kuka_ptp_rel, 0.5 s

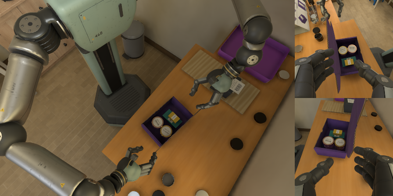R joints 81 52 -88 76 -60 43 107, 597 -199 194, -4 79 -61, 97 18 18, 44, tips 0 -32 145, 23 30 147, 0 30 146, -23 30 147. L joints 97 44 -89 90 -64 35 135, 576 93 302, -7 -67 -74, -98 19 -8, 43, tips 0 31 145, 23 -29 147, 0 -29 147, -23 -29 146. Torso joints 783. Base. Camera 634 -226 957, -27 24 -93, 65 76 0

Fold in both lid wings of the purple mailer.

R: PTP_REL {A1 -5.63, A2 -4.21, A3 4.51, A4 -4.02, A5 3.09, A6 0.10, A7 12.47}
R: GRIP(44.5)
L: PTP_REL {A1 -7.69, A2 -0.15, A3 3.59, A4 -2.87, A5 6.41, A6 -4.06, A7 9.13}
L: GRIP(42.7)
